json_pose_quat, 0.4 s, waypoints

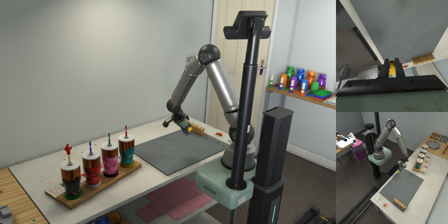R 439 -38 177, 6 -51 -86, 99 -11 13, 15. Base. Camera -760 1164 986, 69 -61 -38, -66 -76 2
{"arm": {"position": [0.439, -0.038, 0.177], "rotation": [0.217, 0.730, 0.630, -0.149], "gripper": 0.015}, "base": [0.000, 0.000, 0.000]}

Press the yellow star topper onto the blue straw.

{"arm": {"position": [0.458, 0.076, 0.209], "rotation": [0.305, 0.546, 0.754, -0.200], "gripper": 0.000}}
